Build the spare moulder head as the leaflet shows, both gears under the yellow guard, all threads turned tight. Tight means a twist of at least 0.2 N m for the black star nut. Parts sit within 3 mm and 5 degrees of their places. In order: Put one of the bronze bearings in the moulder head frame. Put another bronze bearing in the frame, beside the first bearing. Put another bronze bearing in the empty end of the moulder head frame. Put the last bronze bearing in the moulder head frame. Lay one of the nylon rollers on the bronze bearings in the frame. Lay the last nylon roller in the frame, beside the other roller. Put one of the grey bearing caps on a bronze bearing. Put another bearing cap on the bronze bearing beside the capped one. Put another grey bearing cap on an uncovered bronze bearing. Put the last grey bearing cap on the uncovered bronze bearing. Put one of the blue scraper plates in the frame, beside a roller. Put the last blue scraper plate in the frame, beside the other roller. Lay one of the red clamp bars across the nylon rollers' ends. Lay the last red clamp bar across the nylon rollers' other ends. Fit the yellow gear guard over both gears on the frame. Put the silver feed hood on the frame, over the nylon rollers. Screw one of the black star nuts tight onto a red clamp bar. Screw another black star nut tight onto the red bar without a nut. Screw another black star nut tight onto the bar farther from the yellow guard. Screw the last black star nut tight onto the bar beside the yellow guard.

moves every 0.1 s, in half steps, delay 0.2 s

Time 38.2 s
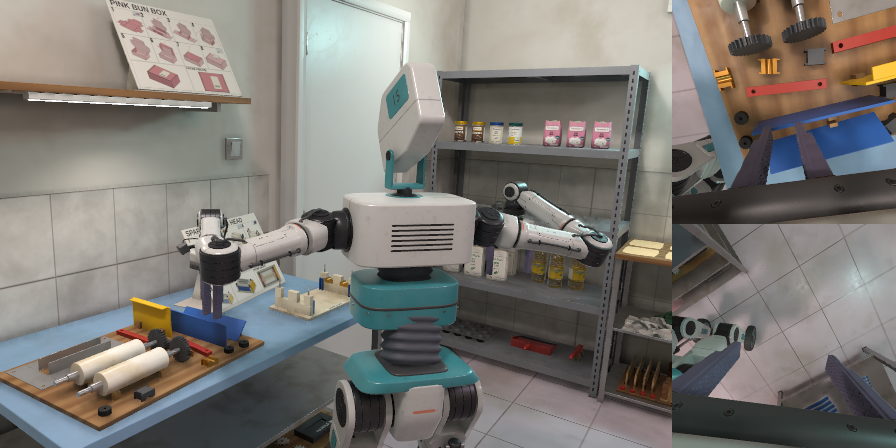C511 R645616678500600500597500526128e684581622 L419633606500600500420500560034e440575534

B453500500
B458500500
B470500500
hold
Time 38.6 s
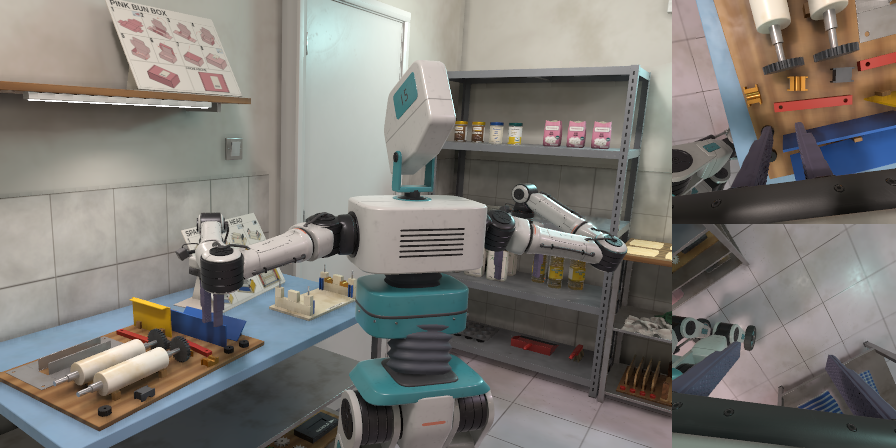C511 R648616662500600500596500526128e688581608 L423633589500600500420500560034e445575518

B499500509
B503500521
R498500501 B501500527
B500500519
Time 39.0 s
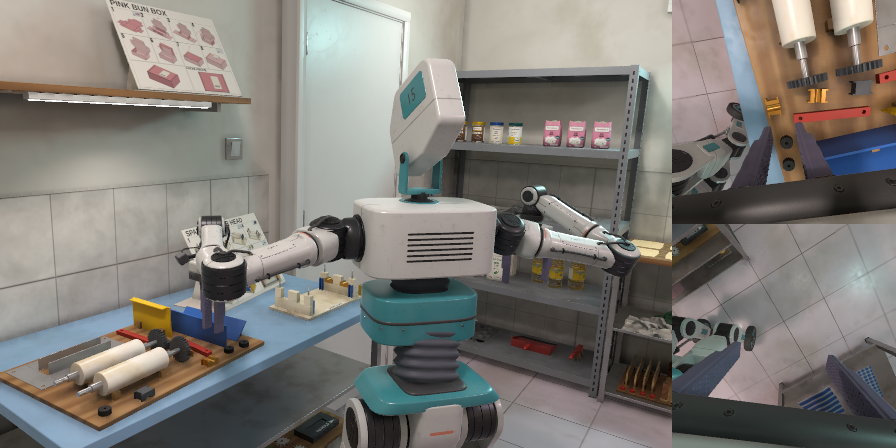C511 R650616656500600500596500527128e690581601 L425633580500600500419500559034e448575509

hold
hold
hold
hold
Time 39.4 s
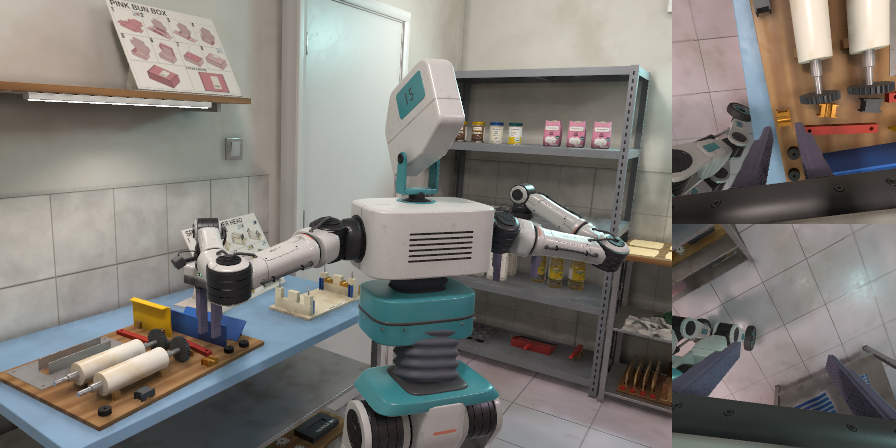C511 R645616661500600500595500532128e688581609 L425633573500600500416500554034e451575503

hold
hold
L500524500
L499550498
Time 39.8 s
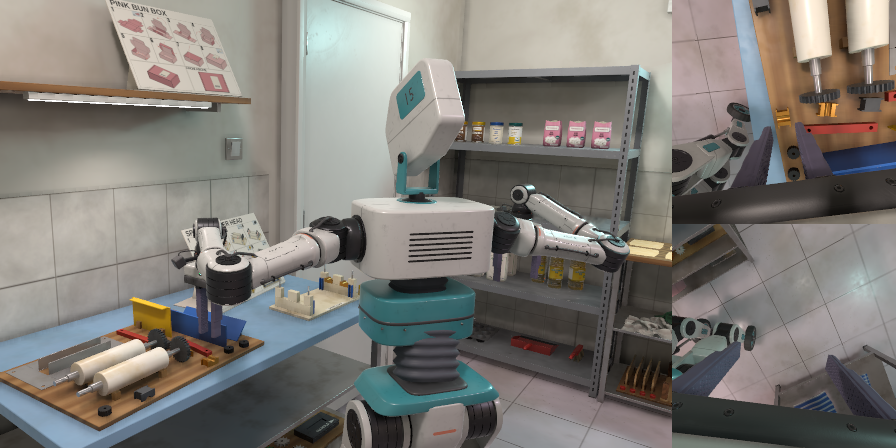C511 R645616661500600500595500532128e688581609 L425633573500600500416500555034e451575504

L499562496500498500500e508504494
L500562497e506508495
L500556500
L499548498
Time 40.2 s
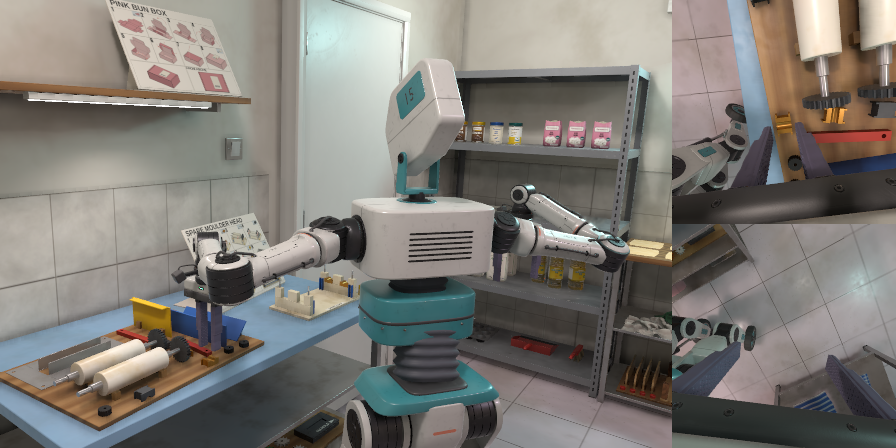C511 R645616661500600500595500532128e688581608 L425643573500600500416500554034e452575503

L500528500
hold
hold
hold
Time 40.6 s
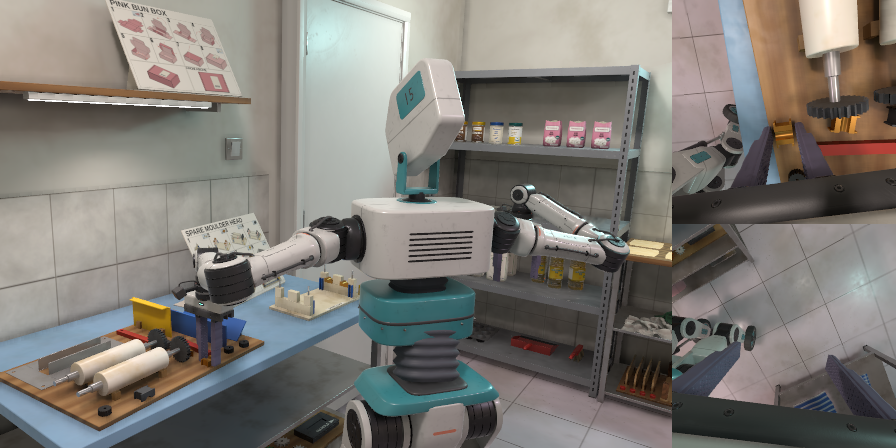C511 R645616661500600500595500532128e688581608 L425652573500600500416500554034e452575503

L500500500500500500466
hold
hold
hold
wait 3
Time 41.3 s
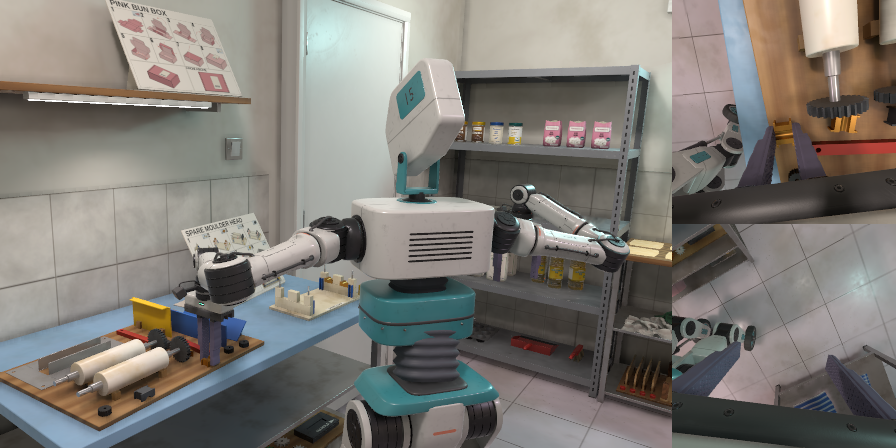C511 R645616661500600500595500532128e688581608 L425652573500600500416500554025e452575503

L500502500
L500498500
L502476509500494500500
L504448522500488500500e487504510
L510432543500478500500e468504527
L516430561500468500500e450498546
L521440570500464500500e443494554
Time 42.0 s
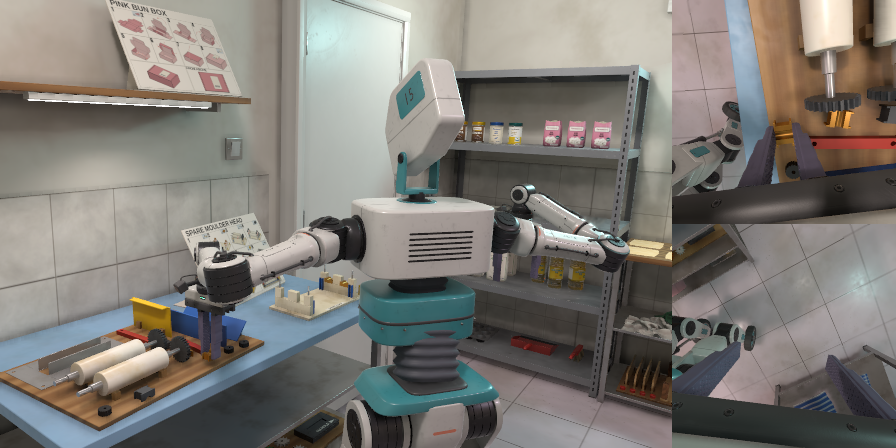C511 R645616661500600500595500532128e688581608 L425646575500600500414500550025e450575504

L522452574500464500500e440490563
L525472582500462500500e439486569
L528486592502460499500e439480585
L533494598502458499500
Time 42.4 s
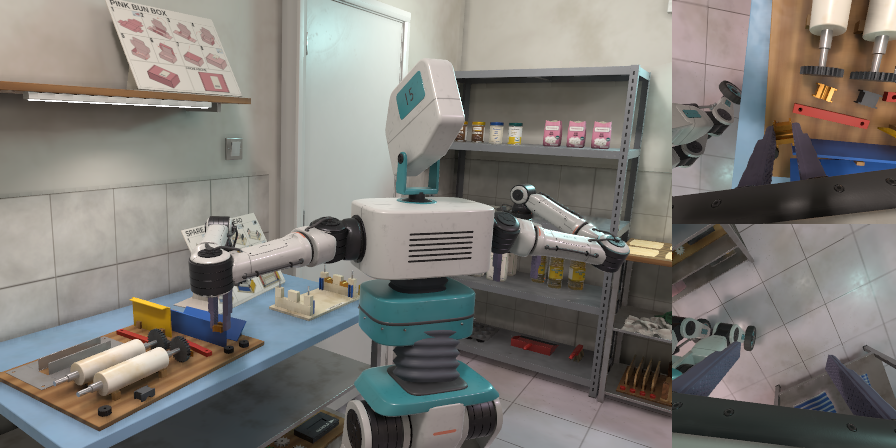C511 R645616661500600500595500532128e688581609 L429633589500600500404500527025e439574515

L532494601502458499500
L532492601500460500500
L531492600500462500500
L529492601503462500500
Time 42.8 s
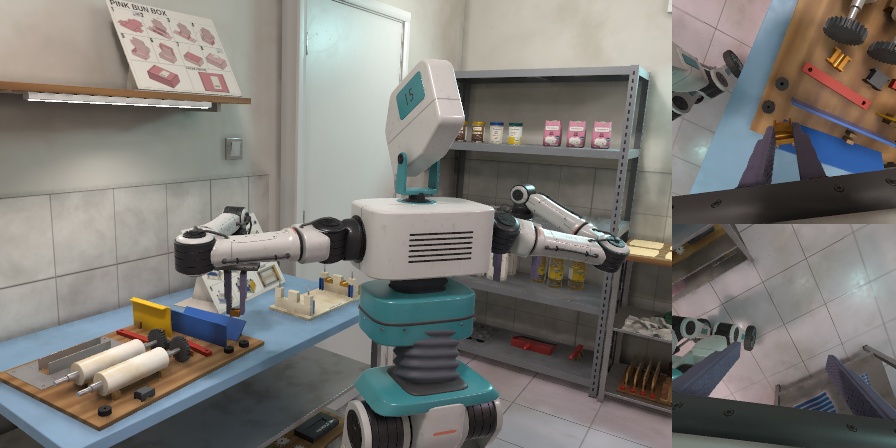C511 R645616661500600500595500532128e688581609 L436631610500600500400500497025e426569536

L529492601503462500500e487478605
L532492601503464500500e497474611
L532490601501466502500
L534492600501466502500
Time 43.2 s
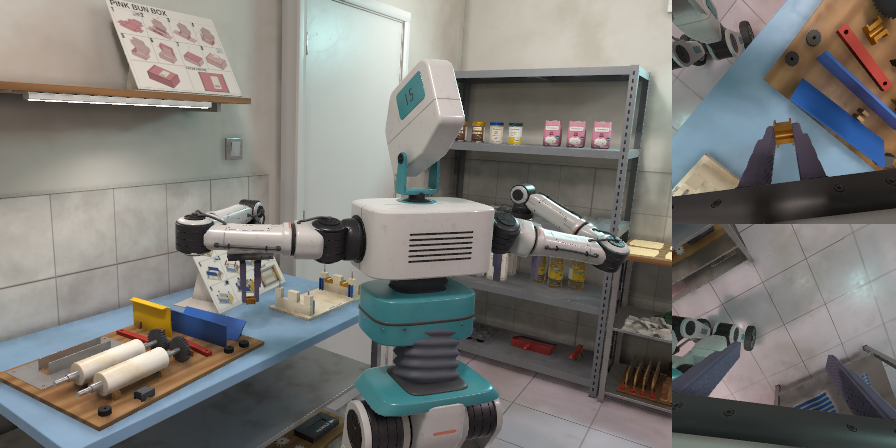C511 R645616661500600500595500532128e688581609 L442629632500600499405500469025e420564560

L534492600502464499500
L535492599502464499500
L539492596503466500500
L543492593501466502500
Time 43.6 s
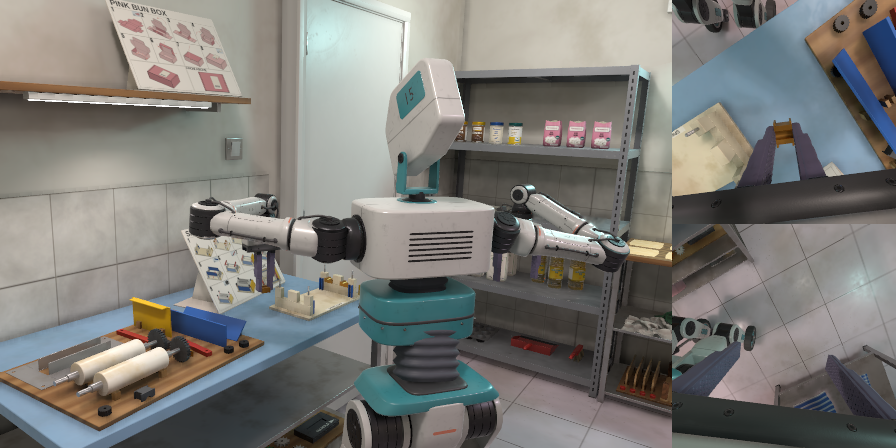C511 R645616661500600500595500532128e688581608 L449628654500600499417500445025e423560584

L543492588501466502500e546486586
L538498572501472502500
L530502552503480500500
L518504527502490499500
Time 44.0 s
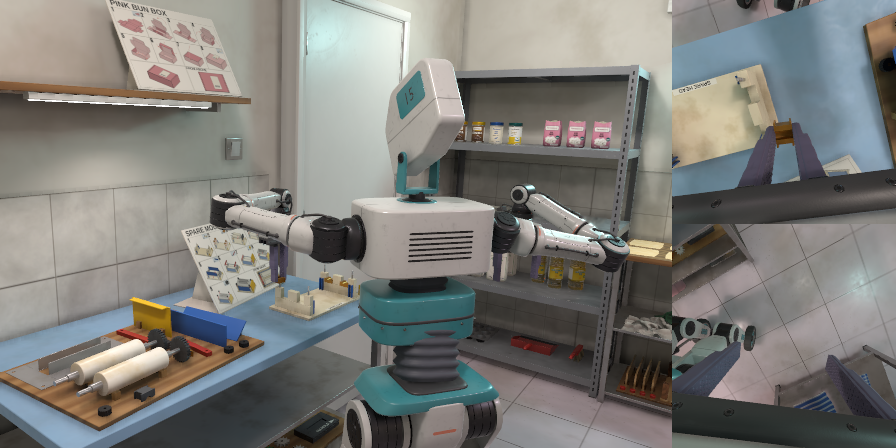C511 R645616661500600500595500532128e688580608 L459626675500600499434499425025e432558605

L504500509
hold
hold
L500510500501498502500
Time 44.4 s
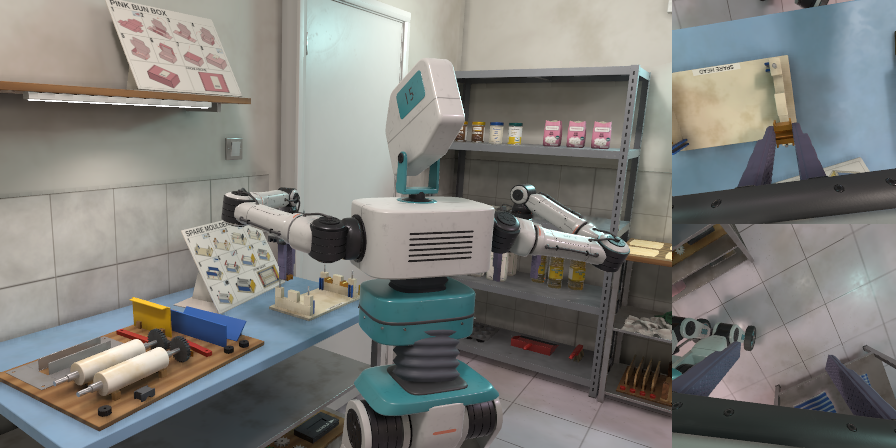C511 R645616661500600500595500532128e688580608 L463627682500600500441500419025e436558612

L500522500
L499534498500498500500
L500540500
L500542500
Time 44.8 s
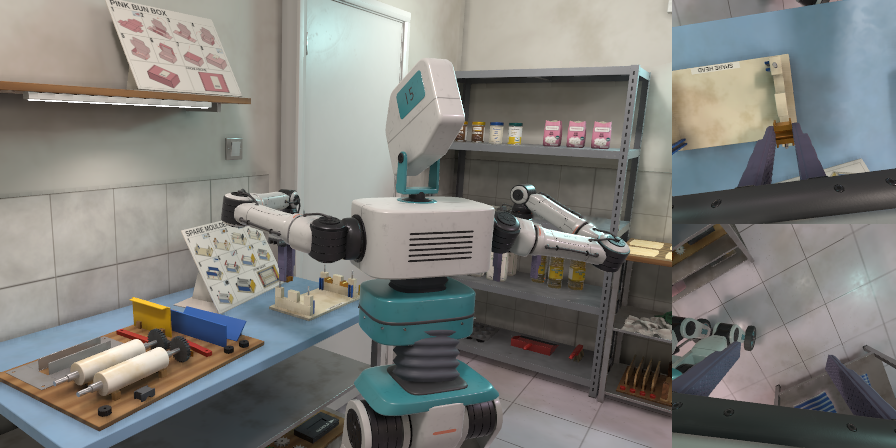C511 R645616661500600500595500532128e688580608 L463629682500600500442500419025e436559612

L500536500
L500534500
L500530500
L500526500
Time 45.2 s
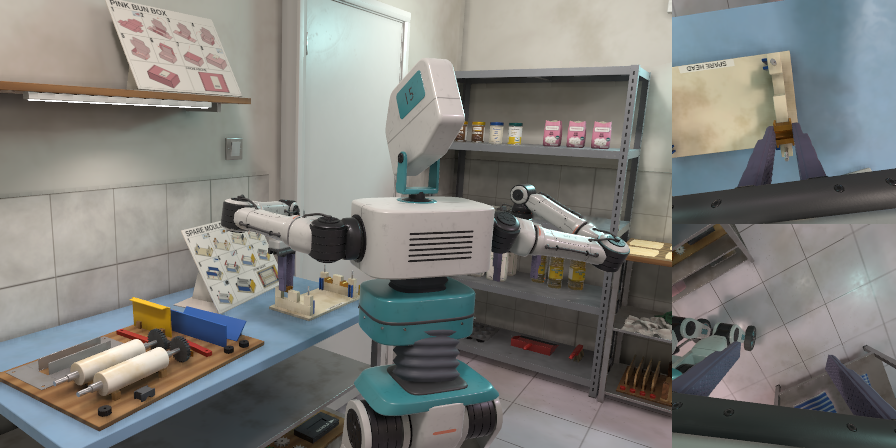C511 R645616661500600500595500532128e688580608 L463638682500600500442500418025e436563612

L500520500
L500512500
hold
hold
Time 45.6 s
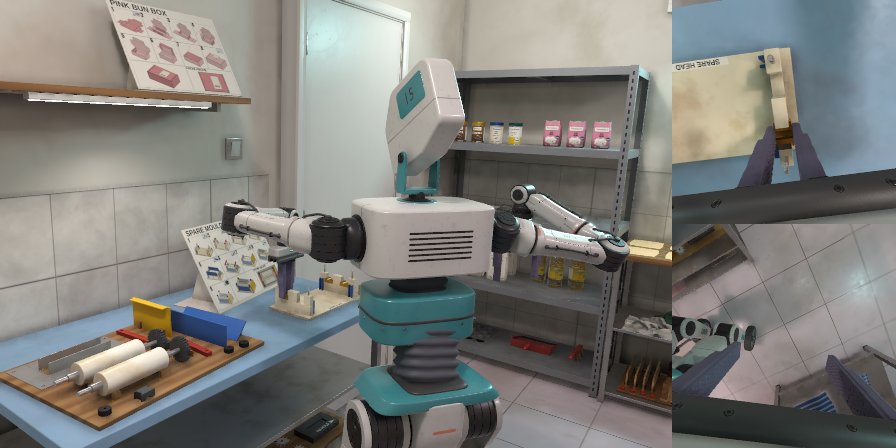C511 R645616661500600500595500532128e688580608 L463643682500600500442500418025e436565612

L500504500500500500510
L500504500500500500508
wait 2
L500496500
L500474500
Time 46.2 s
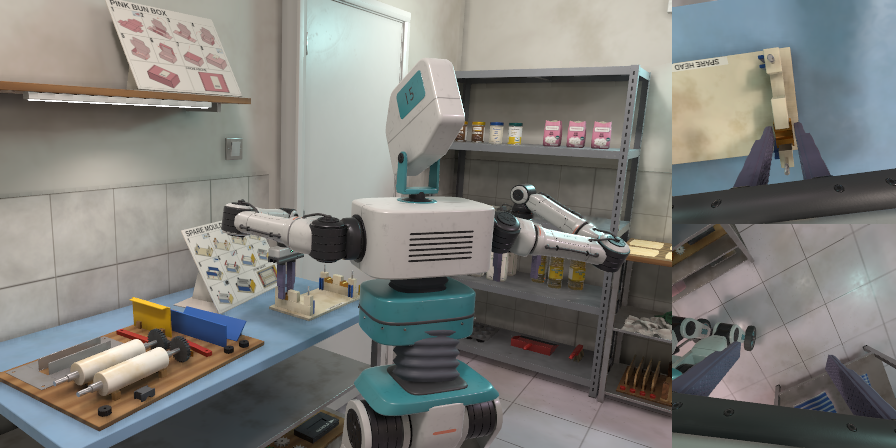C511 R645616661500600500595500532128e688580608 L463644682500600500442500418035e436566612

L499448498
L496434491
L491434482
L478450464500502500500
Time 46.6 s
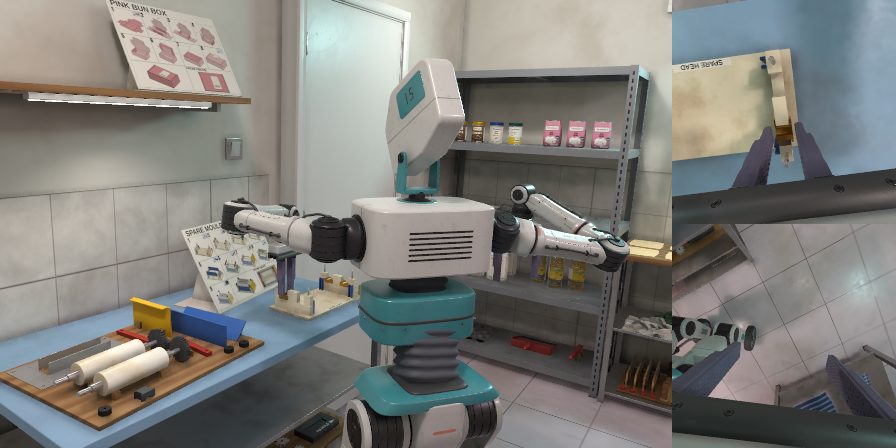C511 R645616661500600500595500532128e688580608 L462637682500600500442500418033e435562611

L463468442
L455488421499504498500
L449502411499504498500e458498409
L447508405498504501500
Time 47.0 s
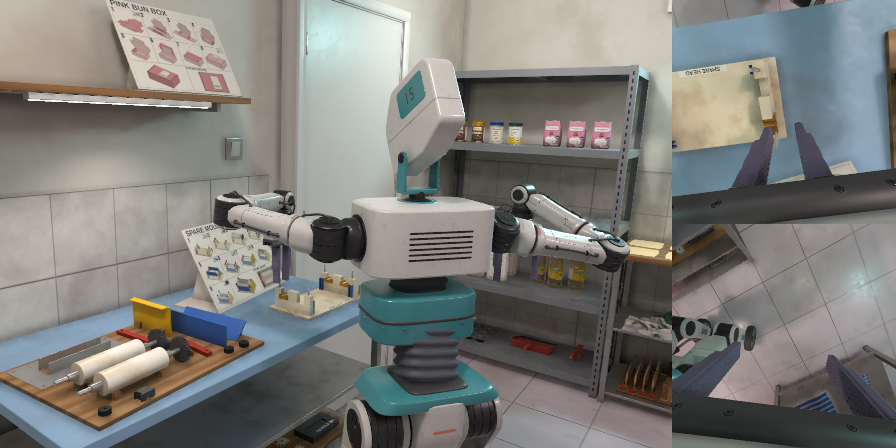C511 R645616661500600500595500532128e688580608 L458627674500600501442500419033e431559603

L447508402498504501500
L449510401497506500500
L447510402
L447508402500504500500
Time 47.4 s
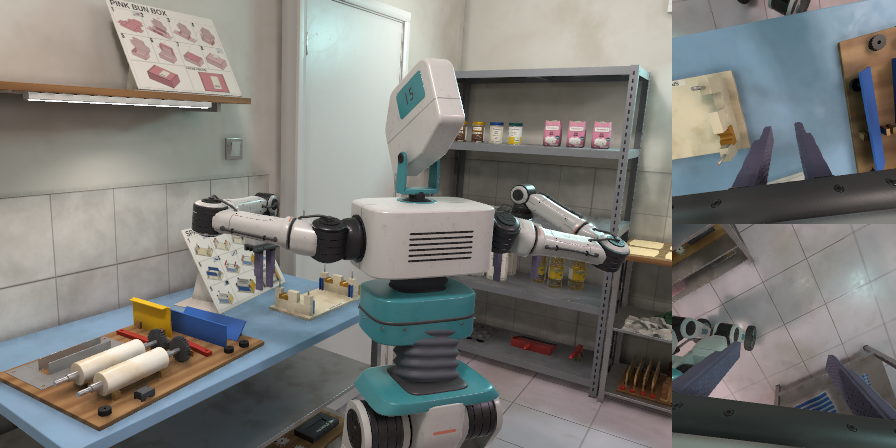C511 R645616661500600500595500532128e688581608 L447628654500600501439500421033e422560582

L447508402500506500500
L446508403497506500500
L447508405497504500500
L445508406498504501500
